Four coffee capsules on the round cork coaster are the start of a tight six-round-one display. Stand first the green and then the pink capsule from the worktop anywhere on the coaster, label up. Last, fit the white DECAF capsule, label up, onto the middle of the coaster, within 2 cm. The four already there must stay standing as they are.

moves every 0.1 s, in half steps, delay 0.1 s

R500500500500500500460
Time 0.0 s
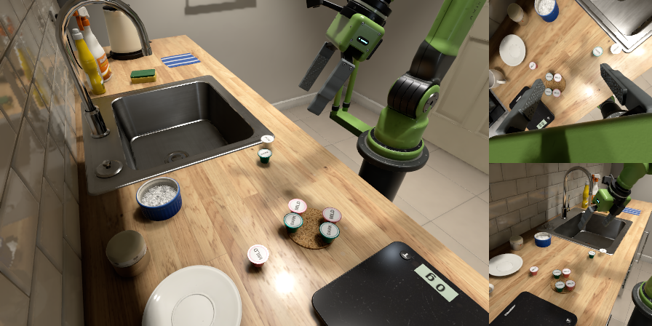C539 R529556364453588494504509600104

R494508506501502499460
R487518515500504497460
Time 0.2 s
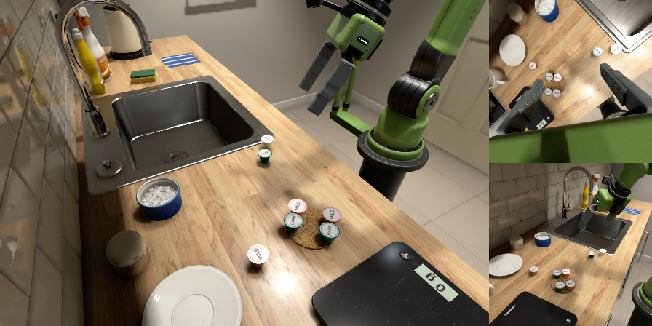C539 R529556364453588494504509600104

R474538531501508493500
R461556546503510492460
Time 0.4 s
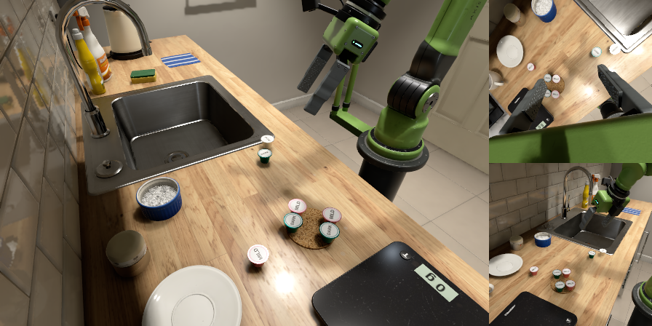C539 R528559365454589495506509599088

R453576558504512490471
R450586563504514490500
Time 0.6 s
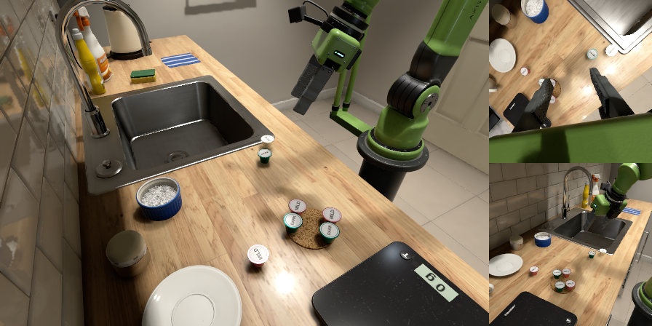C539 R524565370457590498510507599060

R453594560504514490500
R454600556504514490500
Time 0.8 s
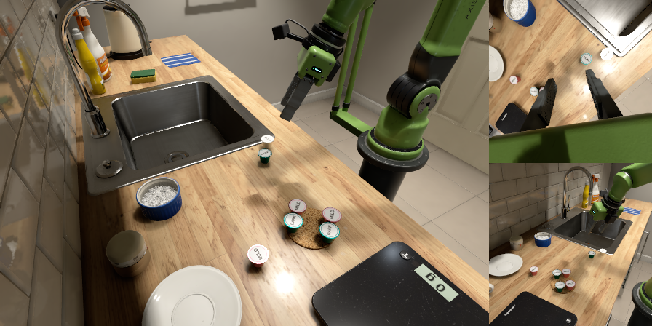C539 R519573376460592501515506599052

R463604548504514490500
R470604538504514490500
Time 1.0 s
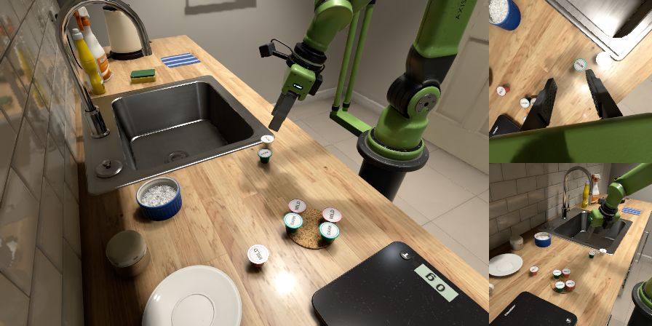C539 R515583381464593503519504598052

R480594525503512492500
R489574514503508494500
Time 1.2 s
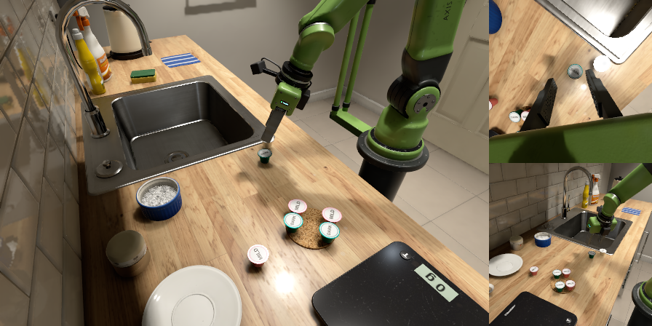C539 R512593385468594506524502597052

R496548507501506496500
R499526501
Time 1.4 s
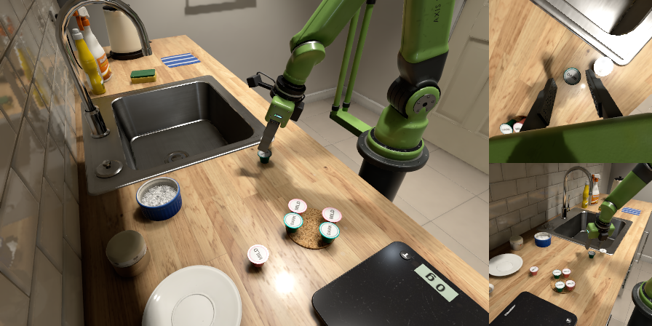C539 R511600386469595508526501597052

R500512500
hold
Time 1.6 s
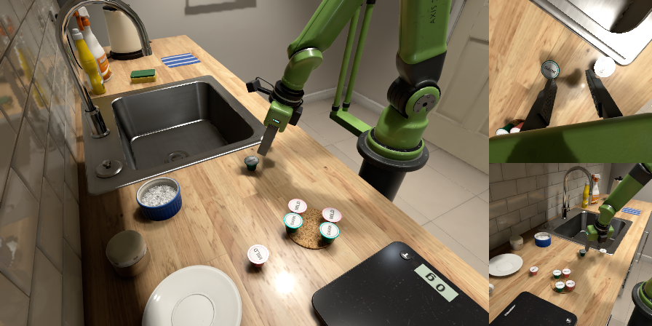C539 R511602386470595508527500596052

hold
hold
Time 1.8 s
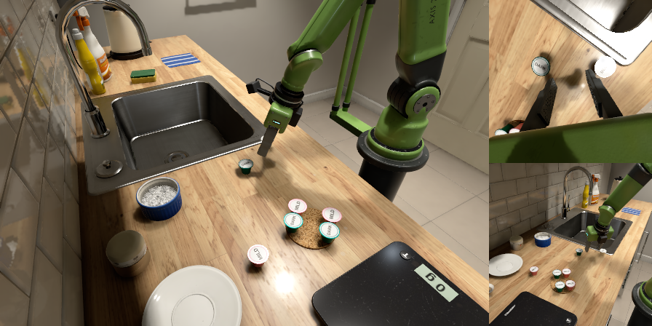C539 R511602386470595508527500596052

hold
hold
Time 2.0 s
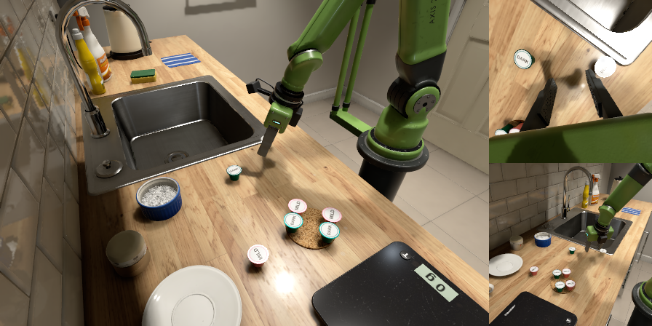C539 R511602386470595508527500596052

R500484500501498501500
R493470496501496504500
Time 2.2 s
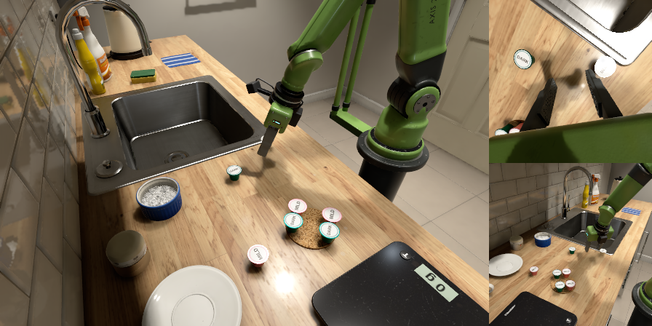C539 R511602386470595508527500596052

R471468476501492507500
R442480453501490507500
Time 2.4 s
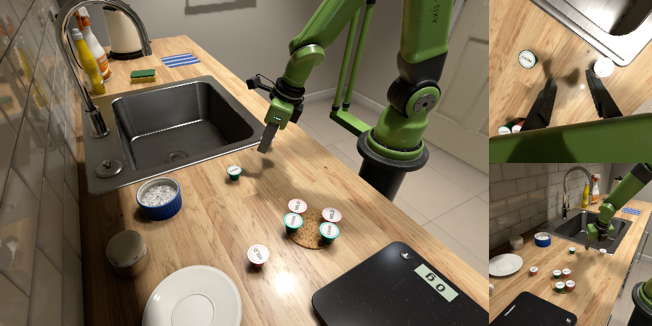C539 R510599386468595508525500597052

R424494437501490507500
R421506434501490507500
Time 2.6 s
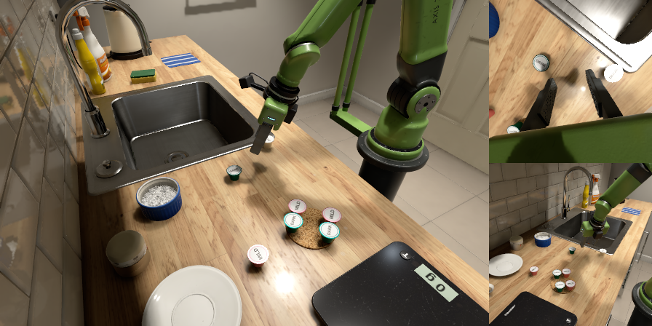C539 R504597380466594507522500598052

R440520450501492507500
R462530470501494507500
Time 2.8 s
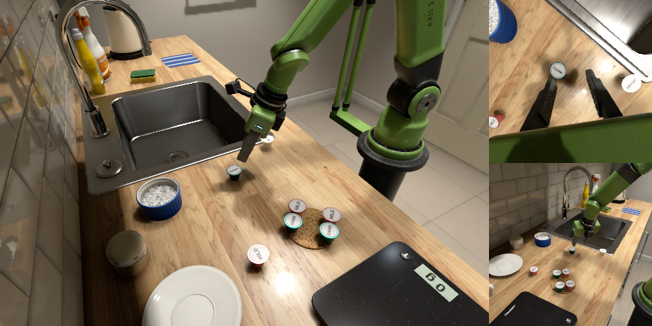C539 R497598374464593507519500598052

R483526486
R494518494
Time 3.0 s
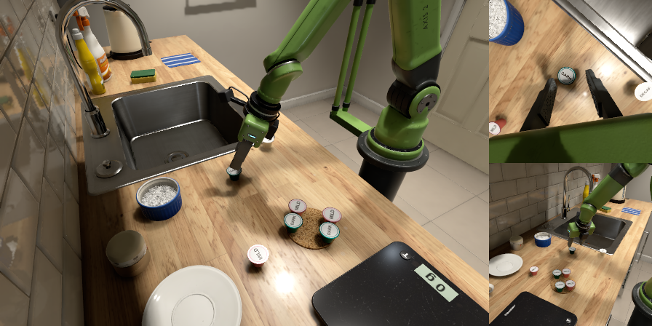C539 R494601372462592507517500598052

hold
hold
